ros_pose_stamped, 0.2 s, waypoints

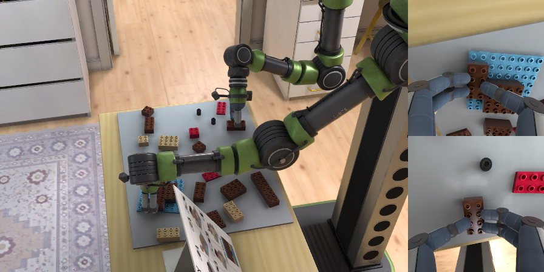R 379 -140 26, 1 1 -100, -17 -98 -1, 15, tips 0 -16 129, 12 15 130, -12 15 130. L 698 161 31, 0 -1 -100, -26 -97 1, 15, tips 0 15 128, 12 -17 130, -12 -16 130. Base. Camera 733 1135 1200, -14 -72 -68, -98 19 0
right_pose: {position: {x: 0.3787, y: -0.1396, z: 0.0258}, orientation: {x: -0.996, y: 0.088, z: -0.003, w: 0.003}}
right_gripper: {position: 0.0145}
right_thumb: {thumb_x: 0.0000, thumb_y: -0.0162, thumb_z: 0.1290}
right_index: {index_x: 0.0115, index_y: 0.0154, index_z: 0.1305}
right_middle: {middle_x: -0.0115, middle_y: 0.0154, middle_z: 0.1305}
left_pose: {position: {x: 0.6975, y: 0.1611, z: 0.0308}, orientation: {x: 0.991, y: -0.131, z: 0.002, w: 0.006}}
left_gripper: {position: 0.0147}
left_thumb: {thumb_x: 0.0000, thumb_y: 0.0152, thumb_z: 0.1281}
left_index: {index_x: 0.0115, index_y: -0.0167, index_z: 0.1304}
left_middle: {middle_x: -0.0115, middle_y: -0.0165, middle_z: 0.1301}
base: {forward: 0.0000, left: 0.0000, turn_left: 0.000}

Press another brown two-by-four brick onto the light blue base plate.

right_pose: {position: {x: 0.3809, y: -0.1394, z: 0.0568}, orientation: {x: -0.995, y: 0.087, z: -0.050, w: 0.006}}
right_gripper: {position: 0.0000}
right_thumb: {thumb_x: 0.0000, thumb_y: -0.0042, thumb_z: 0.1220}
right_index: {index_x: 0.0115, index_y: 0.0055, index_z: 0.1255}
right_middle: {middle_x: -0.0115, middle_y: 0.0069, middle_z: 0.1261}
left_pose: {position: {x: 0.6975, y: 0.1612, z: 0.0303}, orientation: {x: 0.991, y: -0.130, z: 0.001, w: 0.005}}
left_gripper: {position: 0.0000}
left_thumb: {thumb_x: 0.0000, thumb_y: 0.0143, thumb_z: 0.1277}
left_index: {index_x: 0.0115, index_y: -0.0157, index_z: 0.1300}
left_middle: {middle_x: -0.0115, middle_y: -0.0155, middle_z: 0.1296}
base: {forward: -0.0001, left: 0.0000, turn_left: 0.000}
